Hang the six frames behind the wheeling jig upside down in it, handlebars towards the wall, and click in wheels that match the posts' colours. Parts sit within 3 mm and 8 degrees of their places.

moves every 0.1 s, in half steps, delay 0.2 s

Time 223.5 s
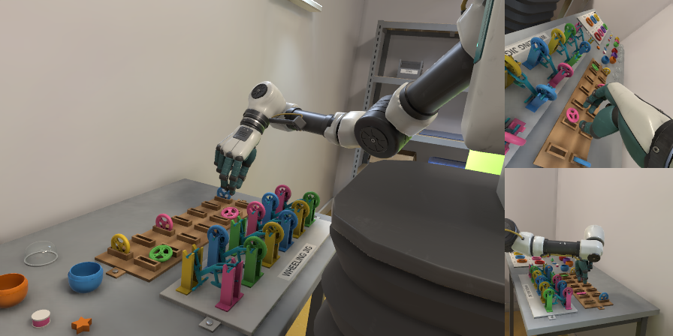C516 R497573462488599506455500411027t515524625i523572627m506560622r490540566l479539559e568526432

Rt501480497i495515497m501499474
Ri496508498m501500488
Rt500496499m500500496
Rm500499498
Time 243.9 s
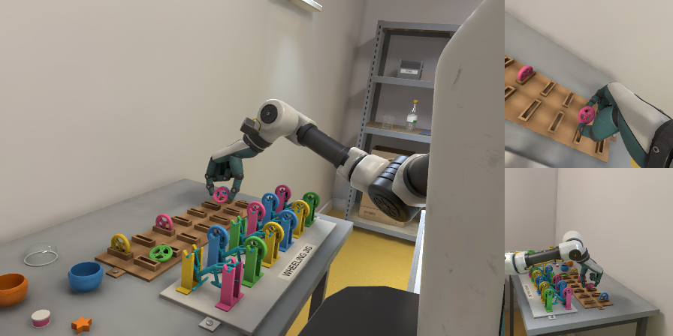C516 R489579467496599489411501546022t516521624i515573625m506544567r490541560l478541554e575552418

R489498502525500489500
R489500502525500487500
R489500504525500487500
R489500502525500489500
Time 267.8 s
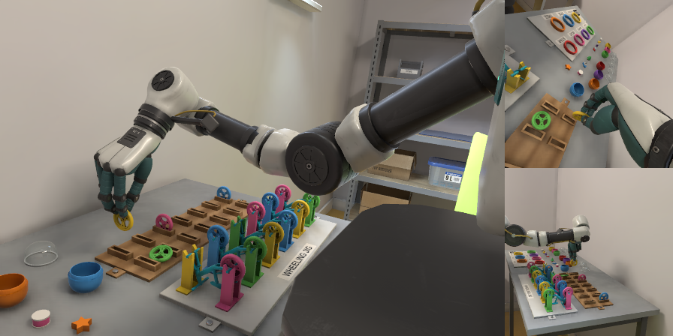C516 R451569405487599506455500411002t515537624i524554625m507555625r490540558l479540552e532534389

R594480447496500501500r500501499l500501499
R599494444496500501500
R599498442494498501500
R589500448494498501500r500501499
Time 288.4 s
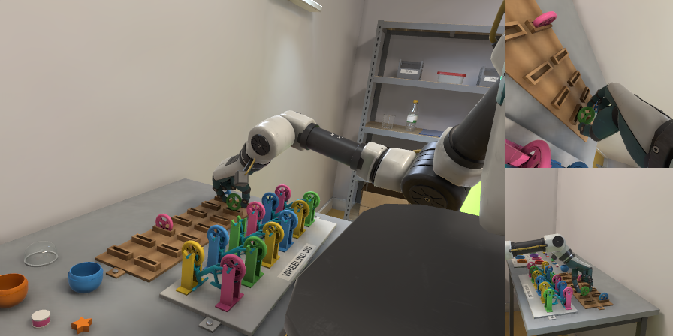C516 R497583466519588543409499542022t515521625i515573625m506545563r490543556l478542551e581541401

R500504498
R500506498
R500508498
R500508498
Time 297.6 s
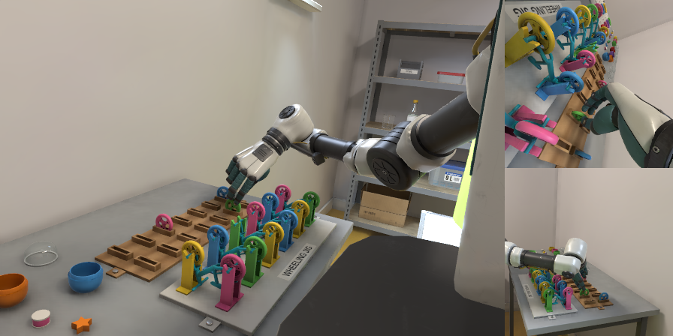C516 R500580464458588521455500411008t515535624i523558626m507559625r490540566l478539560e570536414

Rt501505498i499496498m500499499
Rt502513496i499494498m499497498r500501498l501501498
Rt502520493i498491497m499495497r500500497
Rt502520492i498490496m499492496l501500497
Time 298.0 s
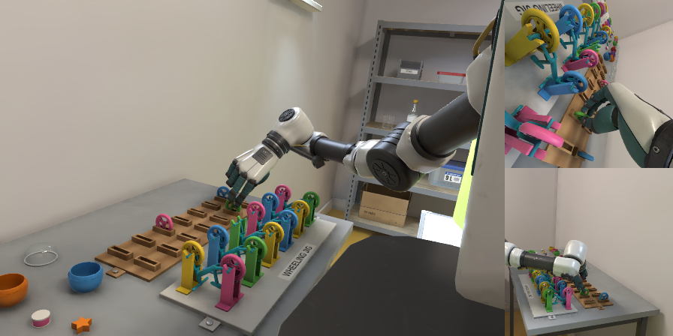C516 R500582464458588521455500411004t515535625i524555625m507555625r490540566l478539560e570536414

Ri497489496r500500497l500500498
Rr500500497l500500498
Rr500500497l500500498
Rr500500497l501501498
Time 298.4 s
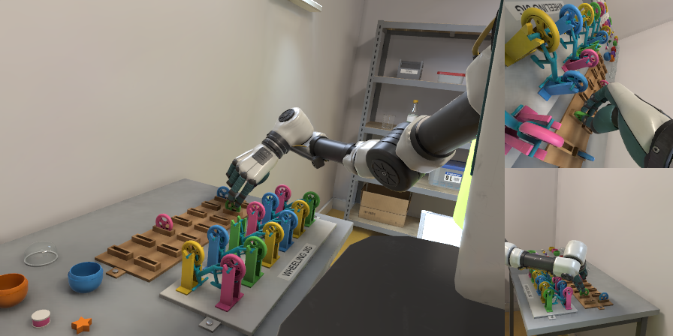C516 R500582464458588521455500411002t514538624i524555626m506556625r490540562l479540556e570536414

R500478498
R500444498t503519493r500501497l500501498
R502410492
R502392480498500498500
R504402456495500493500r499501498l500501498
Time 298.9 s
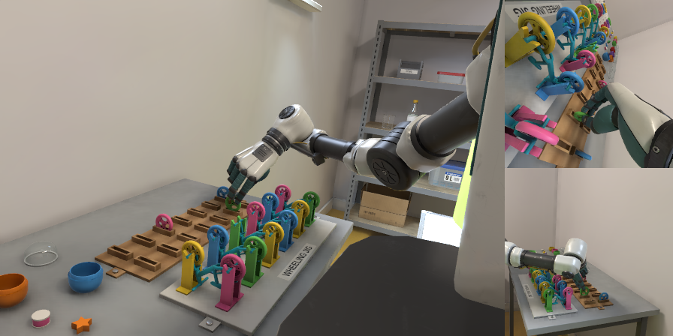C516 R500578464458588521455500411002t514538624i523555626m506556625r491540559l479541554e571535415

R503428423490498488500
R505460395486498480500
R504482380482498478500r500502499
R505492378482498478500
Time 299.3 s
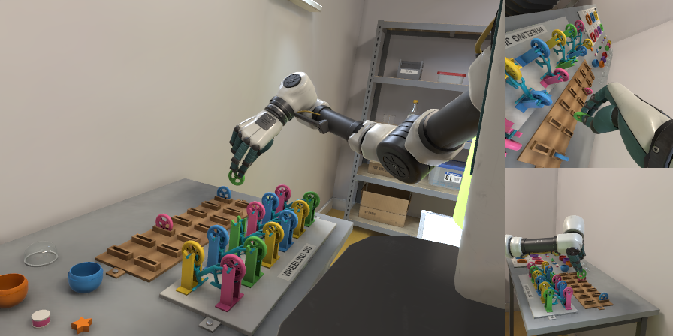C516 R500561457462591518455499411002t514538624i523555626m506556625r490542556l478542551e576533416

R505498378482498478500
R504498388484498480500
R502498406487500483500
R502496435490500490500
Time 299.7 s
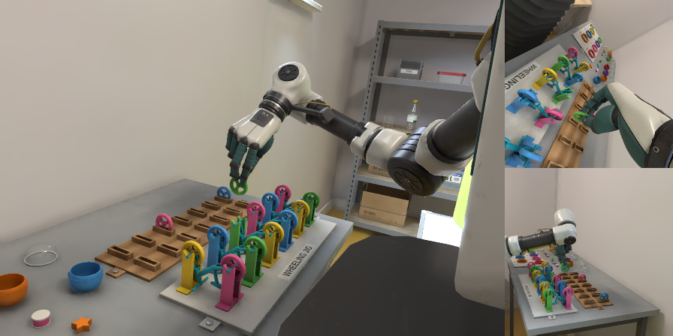C516 R501559434476597508456496410002t514538624i523555626m506556625r490543556l478542551e580538413

R502498464493500494500
R502498484
hold
hold
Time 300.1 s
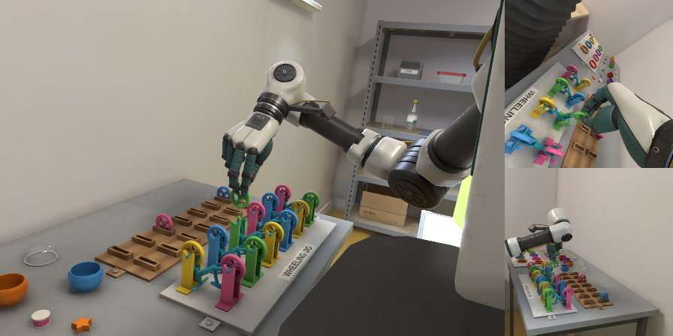C516 R502559420484599501456494411002t514538624i523555626m506556625r490543556l478542551e579542410

hold
R501516496496500501500t502521491i498487494m500490495
R501536496492502500500t503522491
R503542497492502500500
R501534496i497489495
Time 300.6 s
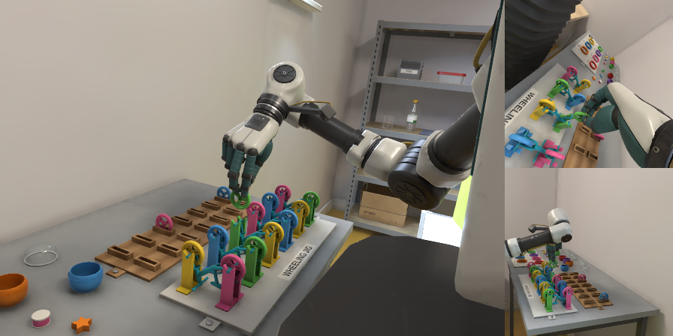C516 R502560419484599500456493411001t514538624i523554626m506556625r490543556l478542551e580542410

R500530498m498489495
R501532496
R501528496
R501522496
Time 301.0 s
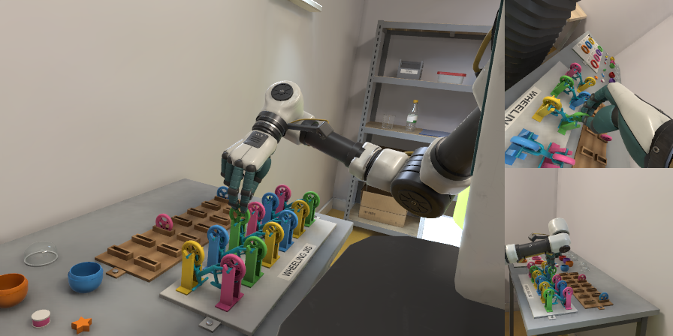C516 R502568419484599496455489411001t514538624i524554625m507556625r490543556l478542551e581545407

R500522498
R501526496
R501526496
hold
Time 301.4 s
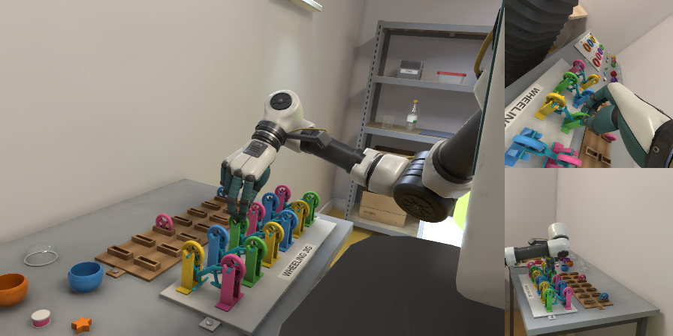C516 R502572419483598497455489411001t513538624i524553625m506555625r490543556l478542551e581546406

R501512496
R500500498
R500486498
R501476496
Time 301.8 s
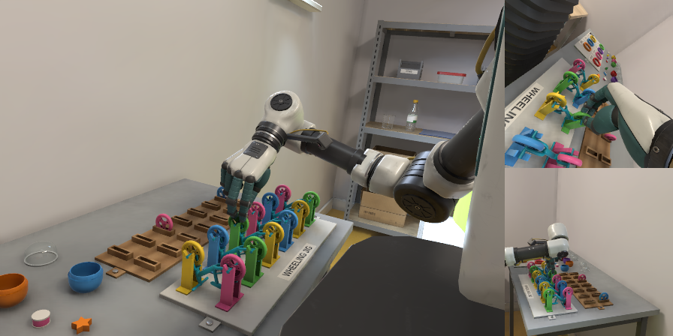C516 R502572419483598497455489411001t513538624i524553625m506555625r490543556l478542551e581546406

R501476496
hold
hold
hold
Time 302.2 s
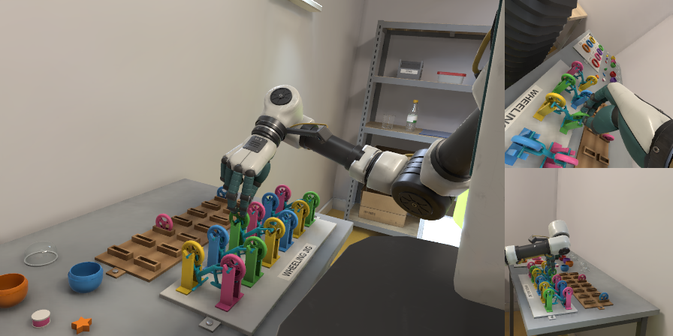C516 R502569419484599497455490411001t513538624i524553625m506555625r490543556l478542551e581545407

hold
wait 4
R501508496
R501518496t502518494i498491497m499492496
R501516496t501506498i499497499m500497499
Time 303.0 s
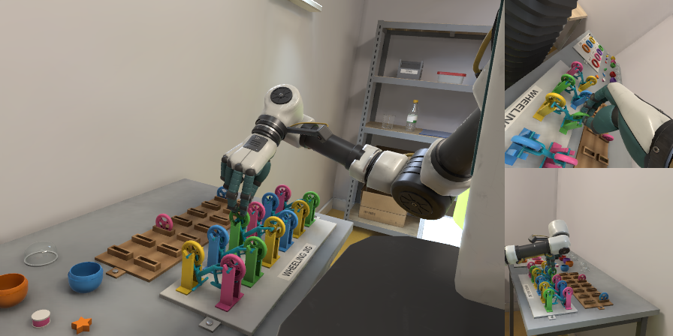C516 R502569419484599497455489411001t513538624i524553625m506555625r490543556l478542551e581545407

Rt500499500i500501500m500501500
Rt500497500i500503500m500503500
Rt500496500i500505500m500506500
Rt501494500i500509500m500507500r500498504l500498504
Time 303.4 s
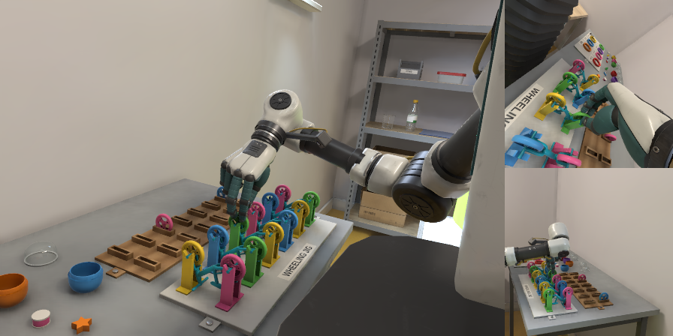C516 R502571419483599497455489411003t513536624i524554625m506556625r490543556l478542551e581546406

Rt502495500i500507500m500505500l500499503
Rt502498500m500502500r500498507l501498506
Rr500500504
Rr500500503l500500503
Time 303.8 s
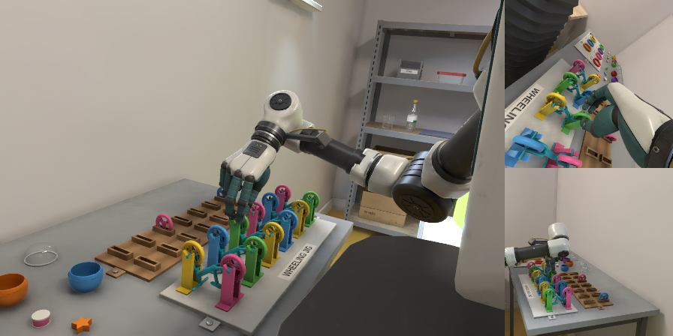C516 R502572419484599497455489411018t514530624i524562625m506563625r490541559l478540554e581546406

Rr500500502l500500502
Rr500500502l500500502
Rr500500502
Rr500500502
R500482498t500494500i500506500m500506500
R500454498r500499501
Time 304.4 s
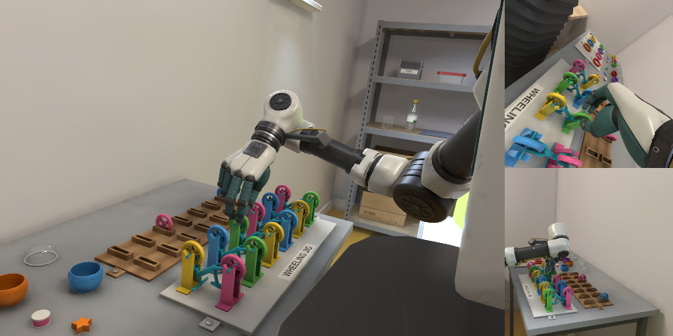C516 R502572419484599497455489411017t515530624i524563625m506563625r490541565l479539559e581546406

R500426498
R500408498
R503410497
R501420496
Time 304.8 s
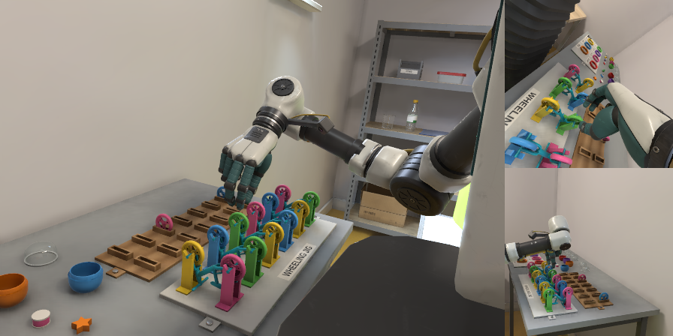C516 R502565419483599497455489411028t515525624i524568625m506569625r490540566l479539559e580544408

R501444496
R500470498
hold
hold
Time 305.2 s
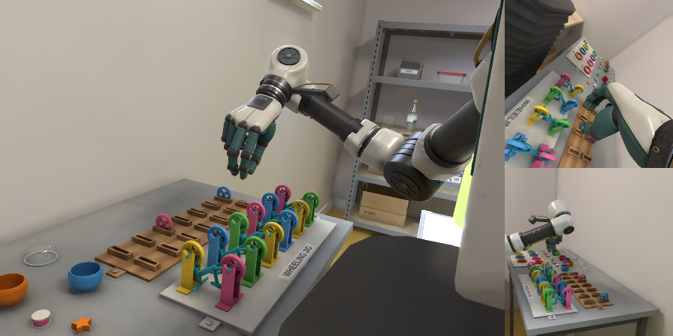C516 R502549419484599497455489411029t515525624i524569625m506569625r490540566l479539559e578539412

hold
R513488523t500494500i500506500m500506500
R528478551t500487500i500513500m500513500
R539470574
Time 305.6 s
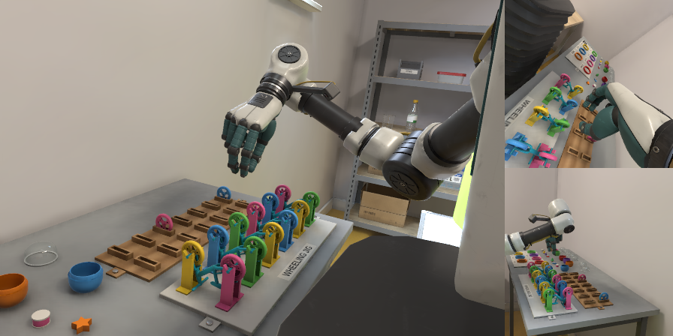C516 R502549419484599496455489411029t515524624i524569625m506569625r490540566l479539559e577539412

R542468577
R538470570
R529476554
R517484533
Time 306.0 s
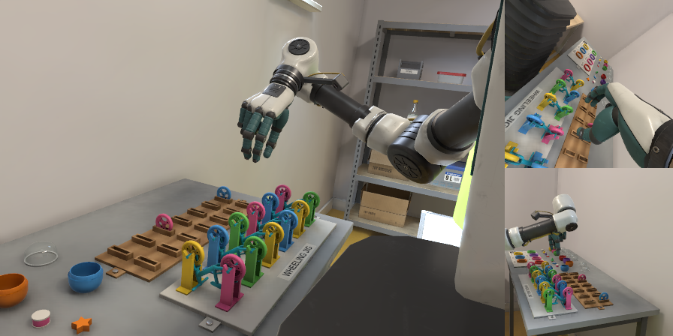C516 R510544433483599496455489411054t515512624i524581625m506582625r490540566l479539559e580532417

R509490514
hold
R502496498
hold
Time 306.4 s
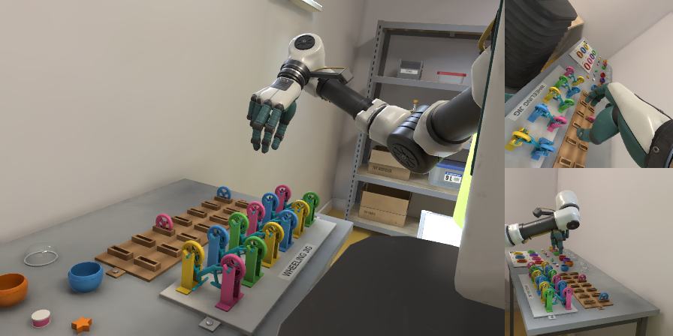C516 R513542440483599496455489411055t515512624i524582625m506582625r490540566l479539559e580528419

hold
hold
hold
hold
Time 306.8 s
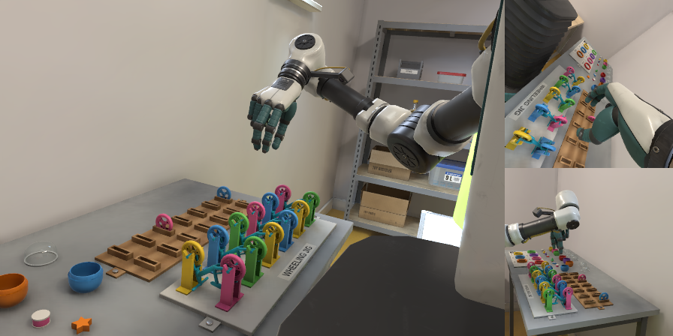C516 R513542440484599497455489411055t515512624i524582625m506582625r490540566l479539559e580528419

hold
hold
hold
hold
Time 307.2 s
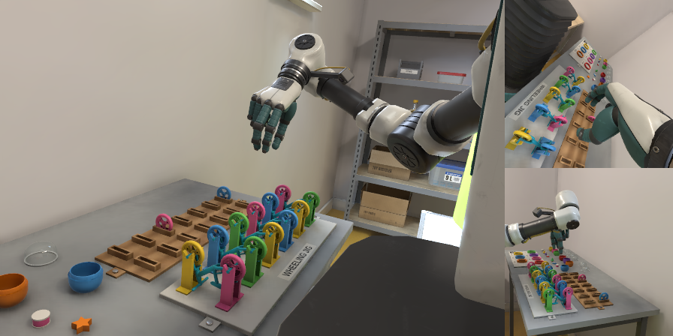C516 R513542440484599497455489411055t515512624i524582625m506582625r490540566l479539559e580528419

done
